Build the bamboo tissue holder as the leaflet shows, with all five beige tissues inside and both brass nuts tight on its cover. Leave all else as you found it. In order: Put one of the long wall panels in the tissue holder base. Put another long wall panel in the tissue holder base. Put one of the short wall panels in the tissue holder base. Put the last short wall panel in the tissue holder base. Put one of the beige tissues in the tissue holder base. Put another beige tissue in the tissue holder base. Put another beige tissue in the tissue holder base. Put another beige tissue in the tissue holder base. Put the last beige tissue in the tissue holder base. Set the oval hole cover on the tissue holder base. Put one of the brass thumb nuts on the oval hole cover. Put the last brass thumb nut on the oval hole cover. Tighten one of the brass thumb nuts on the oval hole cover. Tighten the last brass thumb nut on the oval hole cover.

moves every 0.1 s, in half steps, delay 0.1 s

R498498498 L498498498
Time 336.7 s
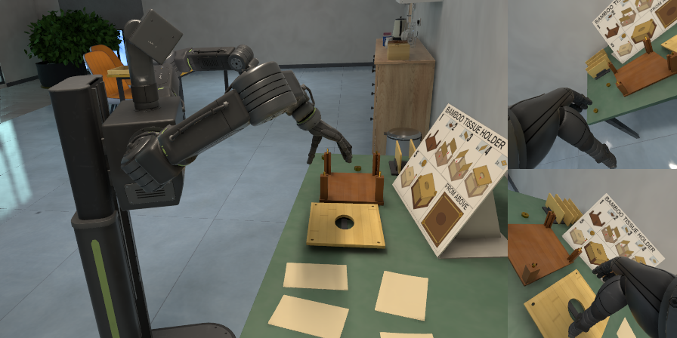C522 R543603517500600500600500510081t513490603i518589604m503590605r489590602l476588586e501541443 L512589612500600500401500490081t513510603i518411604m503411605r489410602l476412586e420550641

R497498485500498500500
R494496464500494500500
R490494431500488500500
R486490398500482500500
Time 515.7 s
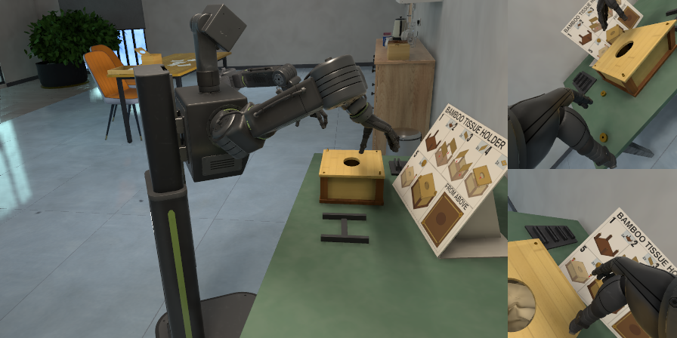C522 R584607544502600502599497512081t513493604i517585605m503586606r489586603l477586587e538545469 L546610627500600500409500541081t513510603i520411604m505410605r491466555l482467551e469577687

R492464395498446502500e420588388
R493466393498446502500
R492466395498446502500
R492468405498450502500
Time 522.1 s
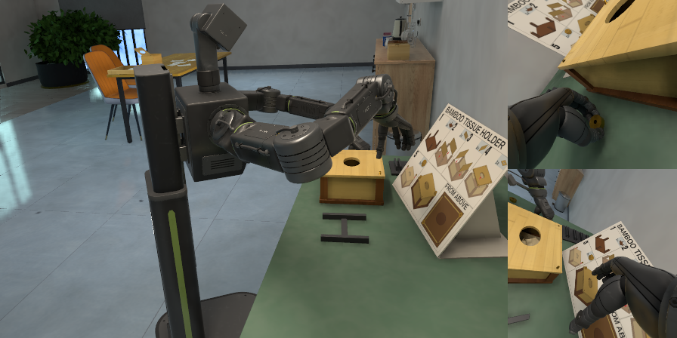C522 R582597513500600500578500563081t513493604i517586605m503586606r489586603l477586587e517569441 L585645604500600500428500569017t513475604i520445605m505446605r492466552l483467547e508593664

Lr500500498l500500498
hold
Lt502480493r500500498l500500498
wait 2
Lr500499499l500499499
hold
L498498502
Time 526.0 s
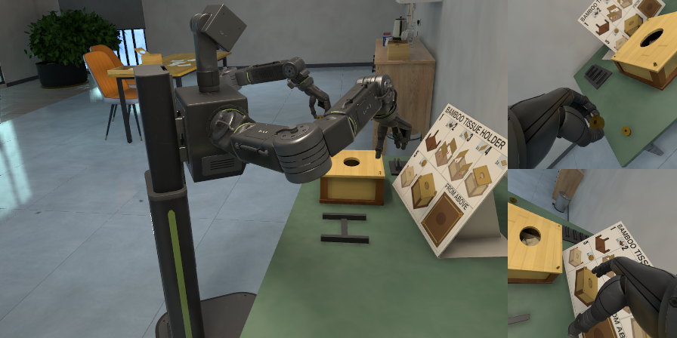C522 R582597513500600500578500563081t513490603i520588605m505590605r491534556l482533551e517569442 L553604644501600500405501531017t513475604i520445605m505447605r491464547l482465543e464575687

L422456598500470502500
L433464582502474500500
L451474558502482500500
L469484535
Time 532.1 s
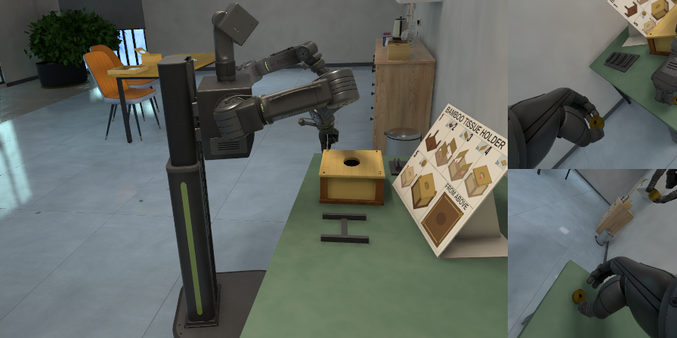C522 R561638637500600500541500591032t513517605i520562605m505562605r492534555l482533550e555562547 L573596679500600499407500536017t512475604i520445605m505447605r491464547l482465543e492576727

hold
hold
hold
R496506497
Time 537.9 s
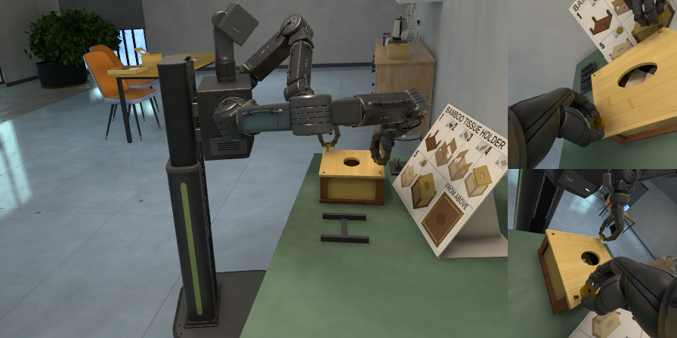C522 R584614537501600500464500593016t513526604i520555605m505552605r491536547l482535542e528563488 L556617592500600500401500490017t513475604i520445605m506447605r491464547l482465543e537530652

hold
R498500502
hold
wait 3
R499498506
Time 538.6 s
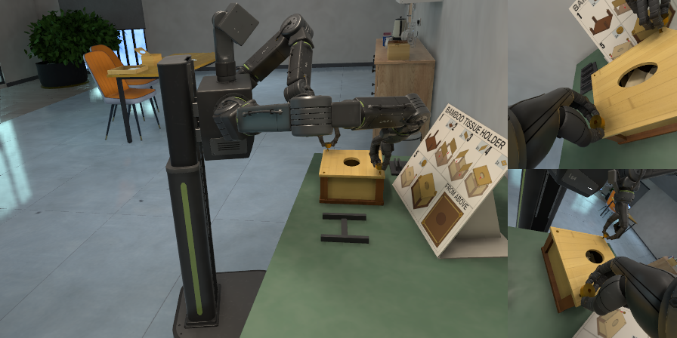C522 R584617536500600500464500593016t513526604i520555605m505552605r491536547l482535542e527564487 L556617592500600500401500490017t513475604i520445605m506447605r491464547l482465543e537530652

hold
hold
R497498504
hold
hold
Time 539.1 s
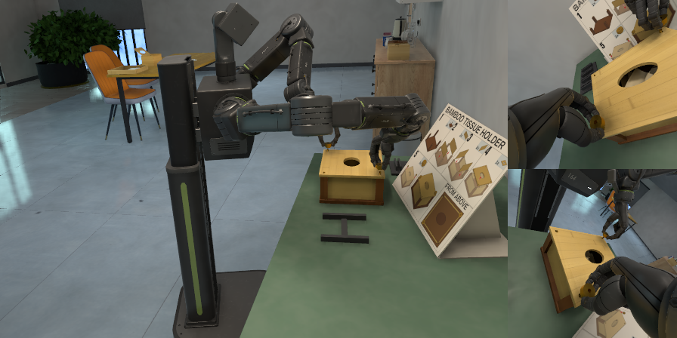C522 R584617537500600500464500593016t513526604i520555605m505552605r491536547l482535542e528564488 L556617592500600500401500490017t513475604i520445605m506447605r491464547l482465543e537530652

hold
R500502502 L497502504
R500506502 L497504508
R500510502 L497508508
R499512504 L497510508
R499512504 L497512506
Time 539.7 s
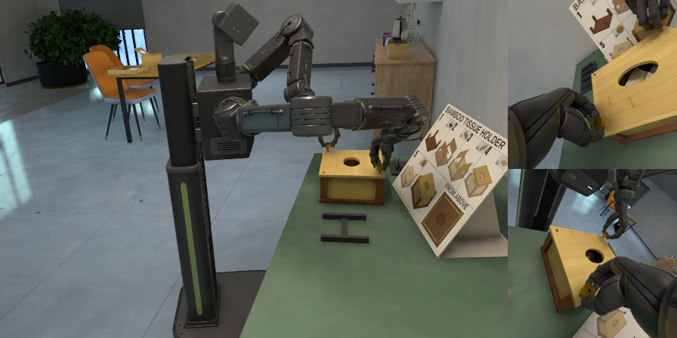C522 R584618537500600500464500593016t513526604i520555605m505552605r491536547l482535542e528565488 L556618593500600500401500490017t513475604i520445605m506447605r491464547l482465543e537530653

R498512502 L495512503
R498510502
L498504502
L498502502
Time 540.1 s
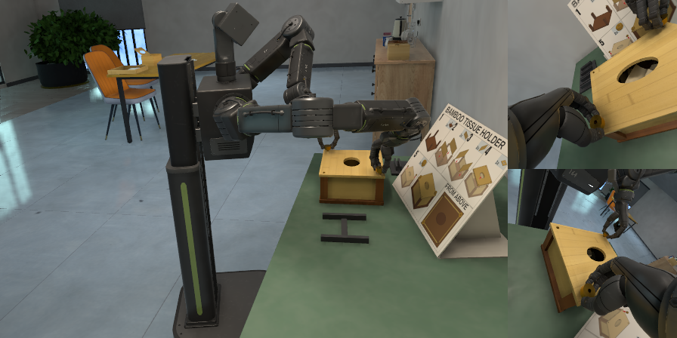C522 R585620537500600500464500593016t512526604i520555605m505552605r491536547l482535542e528565488 L555620593500600500401500490017t513475604i520445605m506446605r491464547l482465543e538531652

hold
hold
R498498502500508500500t504519493m500494498 L498500502500508500500t502481493
R498500502500528500500 L498500502500528500500
R496500501500558500500 L498500502500558500500
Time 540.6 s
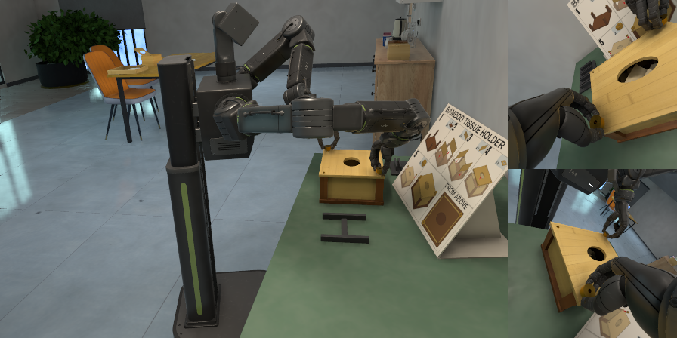C522 R585620537500600500465500594016t512525604i520555605m505552605r491536547l482535542e528565488 L555620593500600500400500491017t513475604i520445605m506446605r491464547l482465543e538531652

R496500501500592500500 L498500502500592500500t502482494i498510497m499508497
R496500501500620500500t504518494i498489497m500495498 L497500504500620500500
R496498501502638498500i498490497 L497500504500638500500i498509497
R495500503502646498500 L497500506500646502500
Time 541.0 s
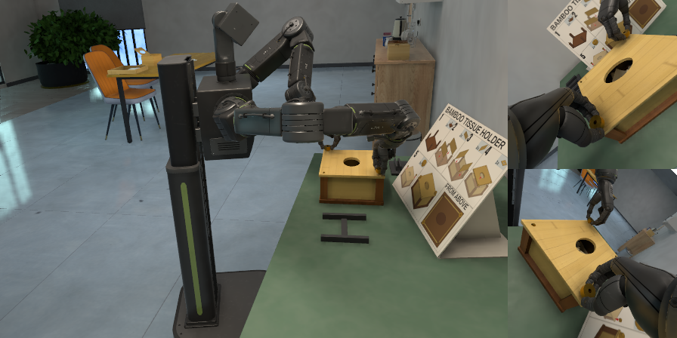C522 R585620537500600498514502599016t512526604i520555605m505553605r491536547l482535542e517566480 L556620593499600501408499539017t513475604i520445605m505446605r491464547l482465543e538535668

R495500503505648497500t504517494 L495502505497646504500
R495500505505648497500 L496498499490628512500t500484495i499512497m500510497
R495498507505648495500 L498498498491634506500t500487495i499514496m501510496
R497498508503640494500 L502500500490642498500
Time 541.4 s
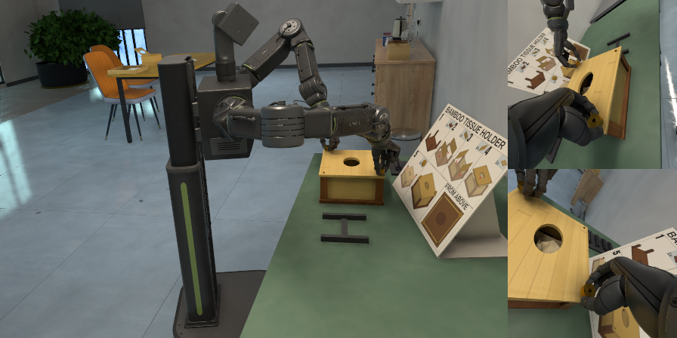C522 R584620536498600498574503567016t514526604i519556605m505553605r491536547l482535542e510566476 L555620594497600504453495588017t513472604i520442605m504444606r491464547l482465543e536535676

R499498508503620494500 L501502504491634494500t503485495i498511497m501511496
R501498506501592494500 L499500506492606497500i498509497m500509497
R501498506501558494500 L497500506494564501500
hold
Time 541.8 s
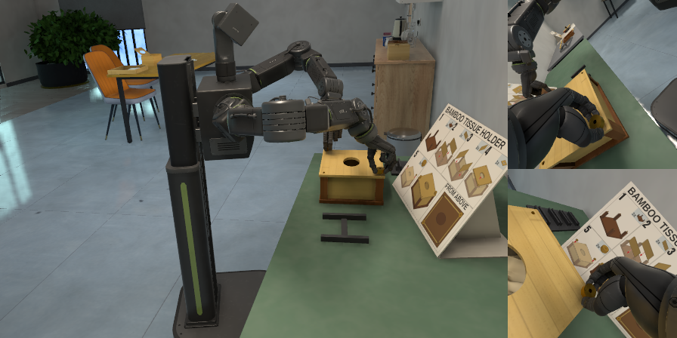C522 R584620537499600500600501507016t512526604i519555605m505553605r491536547l482535542e512563478 L556620593501600502518498598017t513475604i520445605m506446605r491464547l482465543e544557685

hold
R499500504
hold
hold
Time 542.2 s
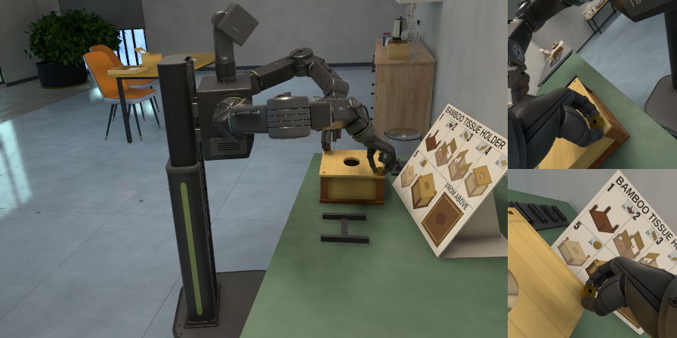C522 R584620537501600500600499494016t512525604i519555605m505553605r491536547l482535542e514562479 L556620593500600500531500595017t513475604i520445605m505446605r491464547l482465543e545562685

hold
L497498504500500500500
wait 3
R499500504500498500500t503512497i499493499m500496499 L497500504t501489497i498508498m500507498
Rt501504500i500498500m500499500e502510498 L497502504502498500500t500497499i499502499m500502499
R499500504500496500500t500499500i500501500m500501500 L497502504502496500500t500501500i500499500m500499500
R498500502500492502500t500499500m500501500 L497502504502490500500t500501500i500499500m500499500
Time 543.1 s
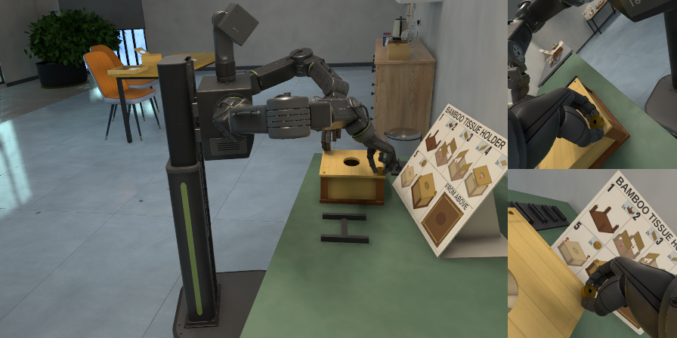C522 R584620537501600501600499495017t512525604i519555605m505553605r491536547l482535542e514562479 L556620593501600500532500595018t513475604i520444605m505445606r491464547l482465543e545562685

R498500502498474500500t501498500i500502500m500502500 L497500504500474502500t500502500i500498500m500498500
R498500502498452500500t501498500i500503500m500503500e478532484 L497500504500454502500t500503500i500498500m500498500
R498500502500432500500t501494500i500506500m500507500r500500501l500500501 L497500504500432500500t500506500i500495500m500494500r500500501l500500501
R498498500500416500500m500507500r500499503l500499504 L496498501500416500500i500495500m500495499r500501503l500501503e459374470
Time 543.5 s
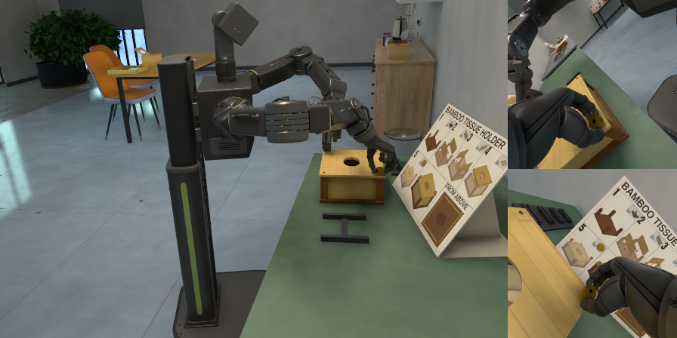C522 R584620537500600500600500506022t512522605i519558605m505556605r491536547l482535542e512564478 L556620594500600500521500598023t513477604i520441605m505442606r491464547l482465543e544559686

R500498500500410498500i501502500l500499503 L496498499500408498500t500504500m500497499l500502505
R500496498500410498500m500501500r500498505l501499505 L494498501500410500500i499500500r500501505l500501503e448358428
R502496498502414498500r500500503 L493498503500414502500i500502500e471426456
R502496500502416498500r500500503l501499503 L493498503498418502500i500502500r500500503l501500501
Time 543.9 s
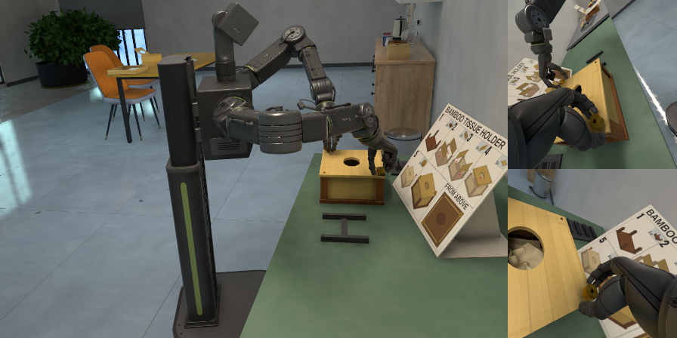C522 R584621537499600499587501549032t512517604i520562605m505563605r491535550l482534546e509569476 L556620593501600502475499597033t512482604i520436605m505438605r492465550l482467547e538539678

R502498502500408498500r500500502l500499502 L498498502496408499500i500501500
R502498502500392498500l500500501 L500496500496390497500r500500502l500500501e523514463
R500498502500374498500t500505500i500496500m500495500r500499502l500500501 L501496496497372495500t500496500i500505500m500504500r500501502l500500503
R500498502502362498500 L499496496499360496500m500509500e521488394
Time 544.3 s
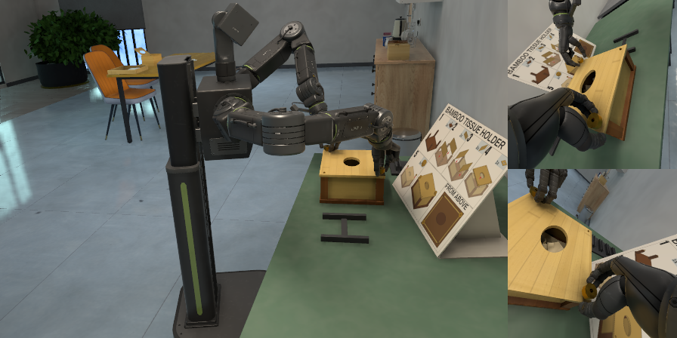C522 R584621537500600499554501584032t512517604i520562605m505562605r491534554l482533549e512570477 L555621594498600502433498574032t512483604i520438605m505438605r492465554l482467548e538537675

R501496504504364499500t500505500i500496500m500495500 L499496496499366496500t500496500m500504500
R501496504504382499500t500504500m500495500 L498496500501384496500t500497500i500505500m500504500e505482389
R499496506502422500500t500502500i499500500m501500500 L496498501501424496500t500497500m500503500e496480418
R497496504500478500500t501504499i499497499m500498499 L496498501501478496500t500501500i500502500m500501500
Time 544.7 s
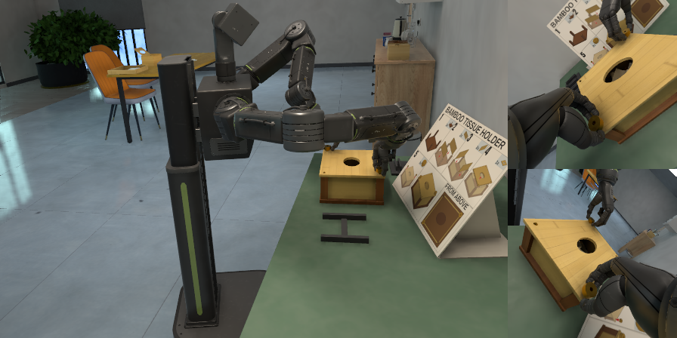C522 R585621537500600500486500599023t512523604i520559605m505556605r491534555l482533550e524570483 L556620593499600500401499513022t512479604i520444605m505444605r492466555l482467550e541536660

R496498501500536500500t501509497i499494499m500496498r500501498l500500498e480496486 L496498501500536498500t501496499m500501499l500500499
R496498501500586500500t501510497i500494499m500495498r500500497l501500498 L496498501500586500500t502489497i499504498m500503498r500500498l500500498
R496498501500620500500t501510497i500493499m500494498 L497498504500620500500t501491498i499503499m500503499l501500498e491516608
R496498501500638498500t502511497i499492498m500494498r500500498l501501498 L497498504500638500500i499504499r500500497l501500498
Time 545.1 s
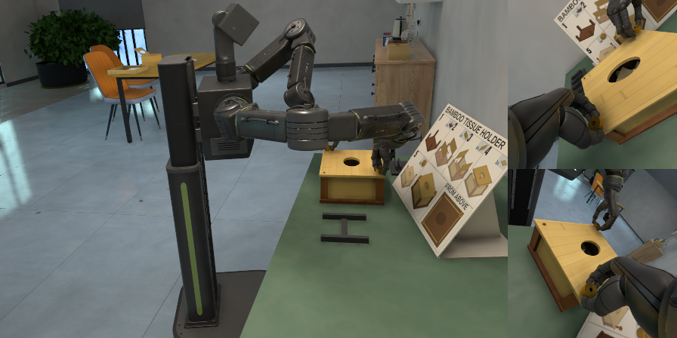C522 R585621537500600500489500599018t512526604i520558605m505555605r491534553l482533548e523570483 L555620593500600500401500516019t513477604i520445605m505446604r492466555l482467549e540534660

R495496503502636498500t503513496m500493498r500500498 L497498504500636500500t500491498i499505499m500504499l501499498
R497496504505620497500r500500498l500500498 L497498504498618500500t500490497i499506498m500505498r500500498e474490552
R497496506505600495500t504514495i498490497m500492497r500500498l500500498e462490485 L497498504498600500500t500489497i499508498m500506498r500500498l500500498
R497496506505588495500r500500498 L500498502496586499500t500488496i499509497m500508497r500500498l500500498e486488510
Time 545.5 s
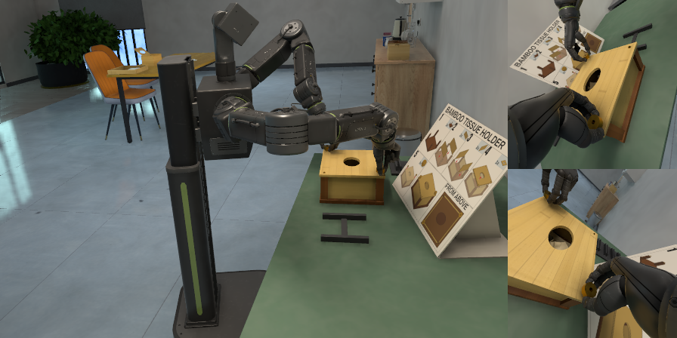C522 R585621537499600498556502583016t512527603i520557605m505554605r492534551l482534546e512570477 L555621593499600502436498576018t513475604i520444605m505445605r492466552l482466547e537536674

R497496506503586496500r500501498l500501498 L502496500496586499500r500500498e522560547
R499496506502592498500 L502498500496590499500r500500498l500500498e551636580
R499496508502600498500 L502498502496600501500r500499498
R499496506500614498500i499491498r500501498l500501499 L501498504498616502500t500486496i499507498m500505498l500499498
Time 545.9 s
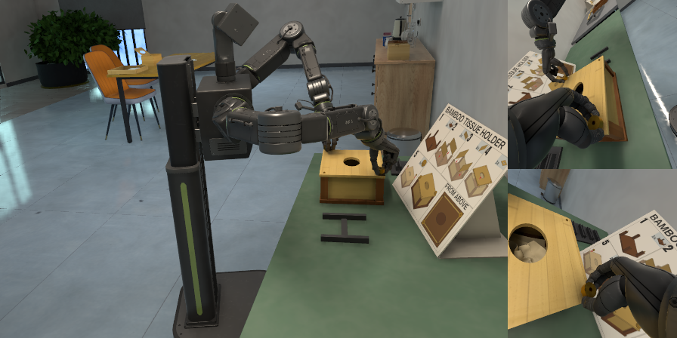C522 R584621537500600500588500547016t512526603i520556605m505553604r492534549l482534544e509568476 L555620593501600502477498597017t513476604i520446605m505447604r492467549l482466545e538540679

R499496506500628498500t504513496i499493498m500495498r500501499 L499498504497630504500t499488497i499506499e551640501
R501496504501622496500t502506499i500497500m500498500 L499496504497624504500t499495499i499503499m500502499l501500500
R501496506501604496500t500499500i500501500m500501500r500499501l500499501e572458551 L498496502495606505500t499501500i499500500m500501500r500501501l500501501
R501496504499554496500 L498496502495556503500t499502500m500500499
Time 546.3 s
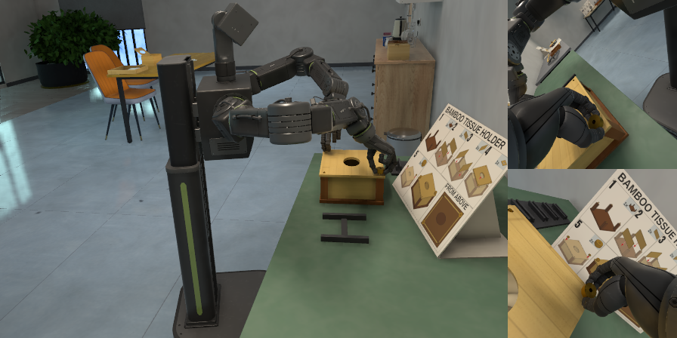C522 R584621537499600500599501486017t511525604i520556605m505553605r492535548l482535543e516564480 L556620593501600502539498592018t514475604i521445605m505446604r492466548l482465543e547563683

R499496504498500498500t501499500i500503500m500502500 L498498502498502502500t499503500i500500499m500499500
R498498502498442500500t502499500i500503500m500503500 L497498504500442500500t500503500i500499500m500498500e481470529
R496498501498400502500t503498500i500505500m500505500 L495498503500398498500t500504500i500497500m500497500
R498498500498382500500i500502500 L495498503500382500500i500497500m500497500e456400531
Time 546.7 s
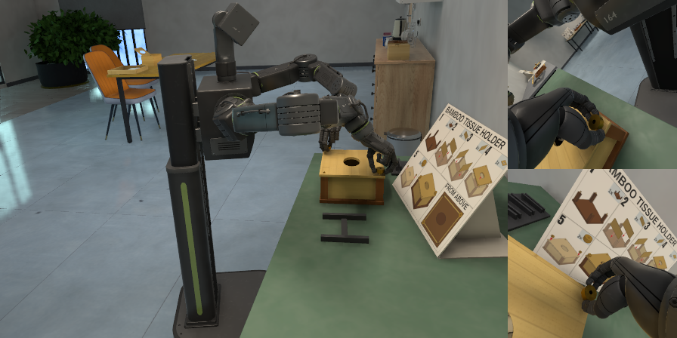C522 R584621537500600500598500479023t510522604i520559605m505556605r492534549l481534544e516563480 L556621593500600501546499589023t513479604i521442605m505443605r492467549l482466544e546563683

R498496500500384498500t501497500m500503500r500500501 L496496501498384500500e450364497
R500496498501390496500t501497500m500502500r500500503l500500501 L496496499496392499500i500499500m500498500r500500502l500500501
R500496498503400496500i500501500r500499503l501498503 L494496501496400499500t499502500m500498500l501501503e444348435
R502496498503406496500m500502500r500499503l501499504 L491498503498408502500i499499500r500499504e467412456
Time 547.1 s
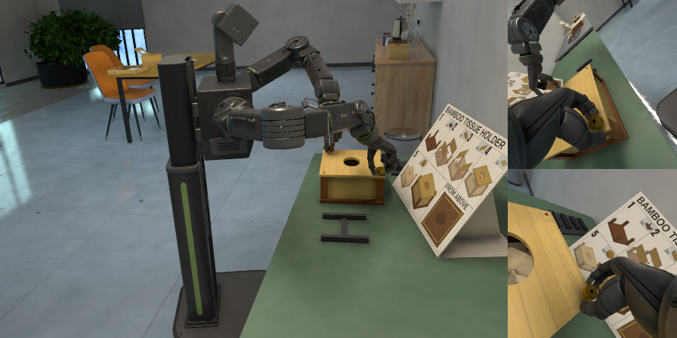C522 R584621537499600499594501533028t512519604i520560605m505560605r492534550l481534544e510567476 L556621593501600502492498600028t513481604i521440605m505441605r492467549l482466544e541548683

R502496500502410498500r500499503 L491498503498414502500r500500503e496486487
R502496502502404498500r500500502l500500502 L495498503498406500500t500501501m500499501l500500501e517524493
R502498502500388500500t500499500r500500502 L502496500496386497500r500500502l500500501
R502496502500372498500t500504500i500496500m500496500r500501502l500500502 L502494498497368495500t500496500i500504500m500504500r500500502l500500503e528506432
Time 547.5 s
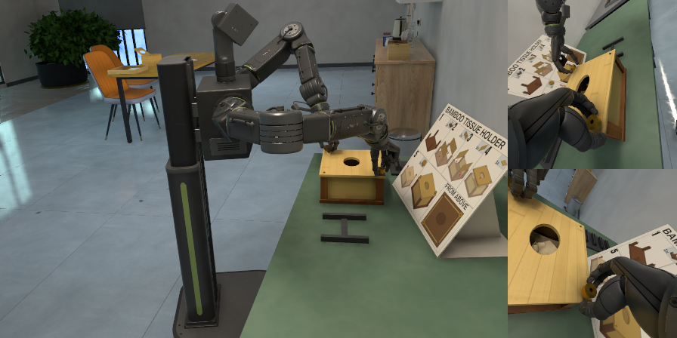C522 R584621537500600499561501579031t512518604i520561605m505562605r492533554l482533549e512569477 L555621594499600502441497580032t513483604i520439605m505439605r492467553l482467547e539540677

R500496502502358498500 L501494496497358495500t500495500m500505500
R499496504504362499500i500496500 L499496496499364496500t500495500i500504500m500505500e512474376
R499496506504380501500t500503500i500501500m500496500 L496498499499382496500t500496500i500504500m500505500e494458375
R499496506504412501500t500503501m500501501 L496498501501412496500t500496500i500504500e480454393
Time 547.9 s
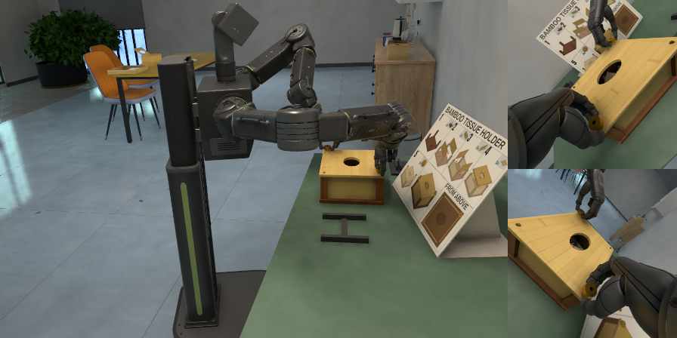C522 R585621536500600498503502600025t512521604i520560605m505558605r492534555l482533550e521569482 L555620593498600500404498529024t513479604i520443605m505443605r492467555l482467550e542539666

R497496504502448500500 L496498501501446496500t500499500i500502500m500501500
Rt500499500m500499500 Lt501494499m500503499l500500499
Rt500504499i500496500m500495499r500500499l500500499 Lt501488497i499504499m500507497r500500498l500500498
Rt500502500i500499500m500498500r499500500l501500500 L497498504t502483495i499506498m500510496l501500498
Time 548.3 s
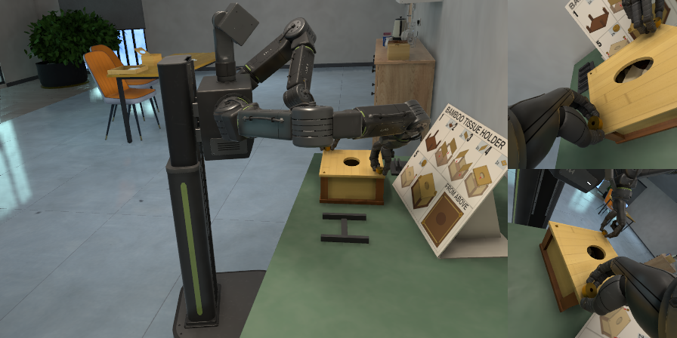C522 R585621537500600501466499594023t513524605i520560605m505558606r492534555l482533550e528569487 L555620593500600500400500492020t512477605i520445605m505444606r492467555l482467550e540533653

Ri500496500 Lt501485495i499507498r500500497l501500498
Rt500499500i500495500r500500501 Lt501484495i499508498m499511496l501500498
R498498502500510500500 L497498504500510500500t500489497i500505499m499509497r500500498
R498498502500530500500t501507498i500499499m500496498 L497498504500530500500r500500498l500500498
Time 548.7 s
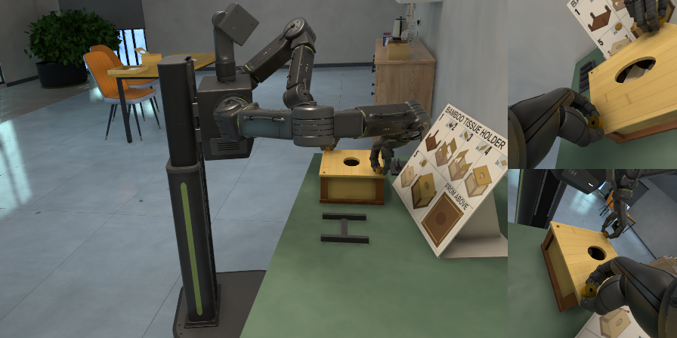C522 R585620537500600500465500593021t512524605i520557605m505557606r491534555l483533550e529569487 L555620593500600500401500490017t513475604i520446605m506445605r492467552l483467547e539533652

R498498502500560498500t501514496i499496498m500493497r500500498l500500498e459496470 L497498504500562502500t500486496i499506498m500510496r500500498l500500498
R498498502498596498500t502519494i498492498m499491497 L497498504500596502500t500484495i499507498r500500498e510534603
R496498501500622500500t501512497i499494499m499494499r500500497 L499498504500624500500m500510496r500500498l500499498
R496498501502638500500t501513496i499493498m499493498l501500498 L497498506500640500500
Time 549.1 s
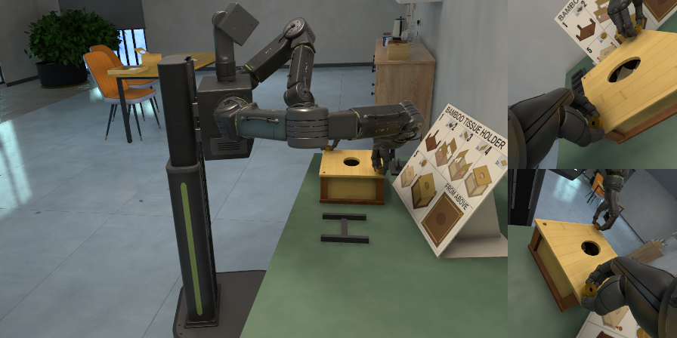C522 R585621537500600499490501599017t512526604i520557605m505556605r492534554l482533549e523569483 L555620593499600500401499516017t514476604i520447605m506446605r492467550l483467545e540534660

R497498504504636499500t501514495i499491497m500493497r500500498 L499498506498638500500r499499499e482520600
R497498504505622497500t502516495m500492497r500500498l501500498 L497500504498626500500
R497496506505608497500r500500498l500500498 L499498504496610499500
R497496506505598497500r500500498l500500498 L502498502496600499500t498485495m499512495r500499499l500499499e497514530
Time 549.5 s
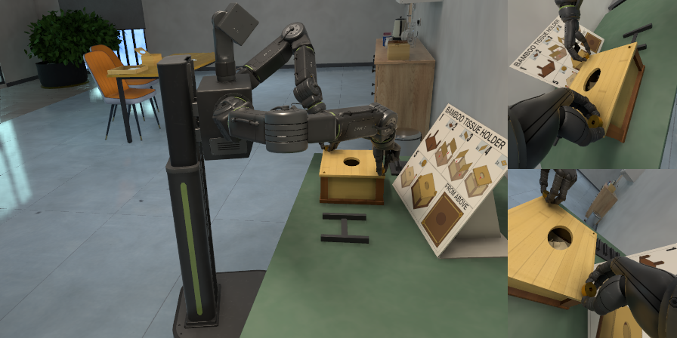C522 R584621537500600498558502582017t513527604i520557605m505555605r492534552l483533547e511569477 L555621593499600502436497577016t514474604i520446605m506445605r492466548l482466544e538538676

R499496506502598498500r500500498l500500498 L502498500494598499500e527586556
R499496506500600498500 L502498502494600499500
R501496506500608498500t501516494r500501498l500501499 L502498502496608501500
R501496504500622498500 L501498504496624501500
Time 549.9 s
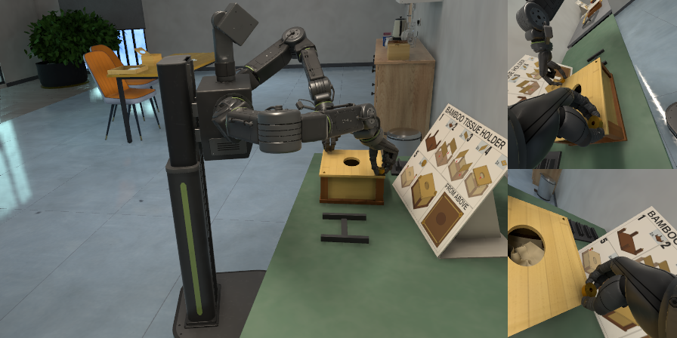C522 R584621537499600499594501535017t512526604i520556605m505555605r492533549l482533545e510567476 L555620593500600502490498600016t514475604i520447605m506446605r492465548l482465543e542551684

R501496504501628496500t502510497i499495499m500496498r500500499e570460543 L502498502495628503500t499490497i499504499m499506498r500499500
R502496502501616496500t501502500i500499500m500499500r500499501l500499500 L500496502495618503500t500498500i500501500m500501500r500499500
R502496502499582496500t501500500i500501500m500501500e559462545 L500496502495584503500t500501500i500499500m500499500r500501500
R502496502498528498500t501499500i500502500m500502500 L498498502496530501500t499502500i500499500m501499500r500501500
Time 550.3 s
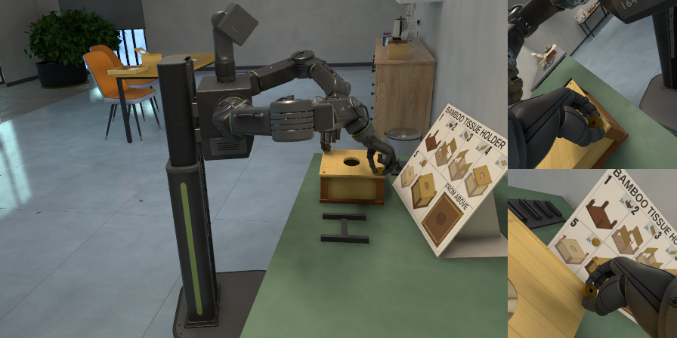C522 R584621537499600501598501479018t511525604i520556605m505555605r492534549l482534544e517563481 L556620594501600502545498589017t515476605i520446605m505445605r492465547l482465543e547565682

R500498502498472500500t502500500i500503500m500503500 L498498502498472502500t499502500i500498500m500498500e491488517
R498498502498420500500t502500499i500504500m500503500 L498498502500418500500t499502500i500498500m500497500
R498498502498388500500t502495499i500505500m500504500r500500501l500500501 L496498501500388500500t499506500i500494500m500494500r500500502l500501501e460416540
R498498500500380498500t503494499m500504500r500500502l500501503 L496498501498380500500t499505500r500499504l500501503
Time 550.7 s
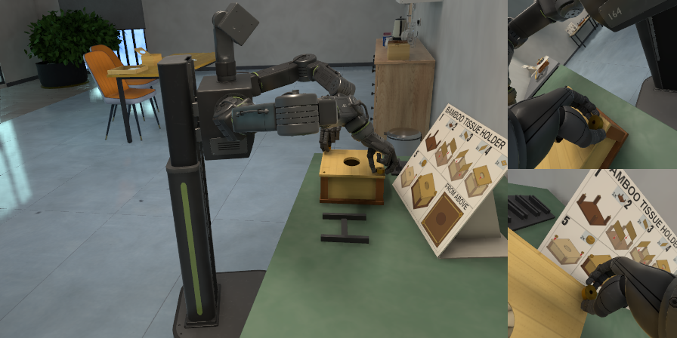C522 R584621538500600500598500479024t510522605i520559605m505558605r492533549l482533544e518562481 L556620594500600501545499589023t514478605i520443605m506443606r492466548l482465543e547566683

R498496498500384498500t502495500i500501500r500501504l500500503 L496496501496386499500r500500504e447348480
R500496498502392498500 L495496503496394499500t499501500l500501505e445346454
R500496498503398496500t500500501r500500503l501499502 L493496505498402500500r500500502e463396459
R502496500503402496500l500500501 L491496505498406502500r500500502e491472484
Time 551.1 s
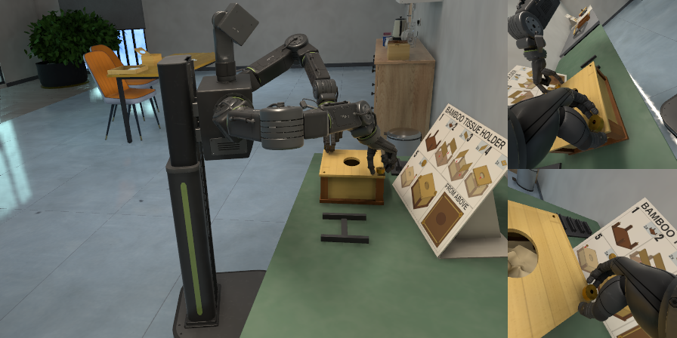C522 R584621538499600499591501541033t513516604i520562605m505562605r492534553l482533547e510567476 L556621593501600502484498599032t513483605i520438605m506438606r492466552l482467546e540546682

R502496500502400498500r499500502l500500501 L494496501496400499500e514514490
R504496503500386498500i500500501l500500501 L500496500496382497500r500500502l501500501
R502498502500370500500t500505500i500497501m500496500l500500502 L502494498497366495500t500495500i500505500m499505500r500501502
R499498504502358498500t500506499i500496500 L501494496497356495500t500494500m499506500e523484392
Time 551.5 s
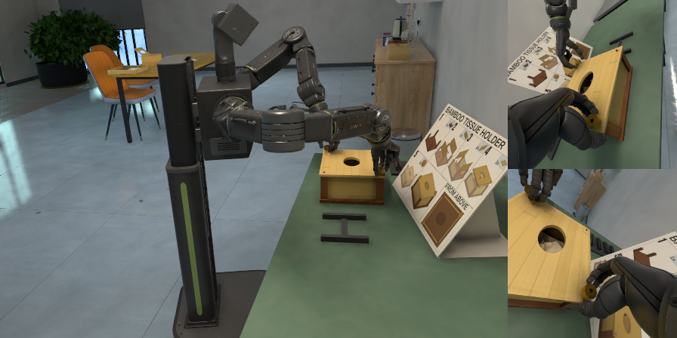C522 R584621537499600499557501582032t513517605i520561605m505562605r491534555l482532549e512568477 L555621594498600502436497577032t513483605i520438605m506438606r492466554l482467549e540542679

R499496506504360499500t500506500i500494500m500495500 L499494496497362495500i499505500m500506500e507458369
R499494508504378499500t500505500i500494500m500495500 L498496500499380494500t500495500i499505500m500505500
R499494508504416501500i499500500m500495500 L498496502501416496500t500497499i499502500m500502499e503484415
R497496506502472500500t500501499i499498499m500500499 L497498504501472496500t501491497i499504498m500504497r500499498l500500499
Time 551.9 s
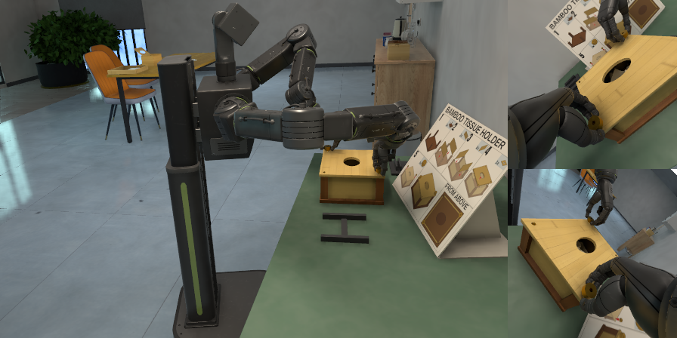C522 R585620537501600500482501598020t513524605i520557606m505556605r491534555l482532550e526569485 L556620593499600500400499508020t513477605i520444606m505444606r492467555l482467550e542538659

R497498504500530500500t500508497i499495498m500498498r500500498l501501499e484498489 L497498504502528498500t502485495i499507498m500506497r500500497l500500498
R496498501500582500500t500512496i499493498m500497498l501500498 L497498504500582500500t503483494i499507497m500506497
R496498501500616500500r500500497 L497498504500616500500i499508498m500507498r500500498l501500498e489520610
R496496501500636500500t501512497m500496499l501500498 L497498504500636500500t502484495i499509498r500500498l501500498
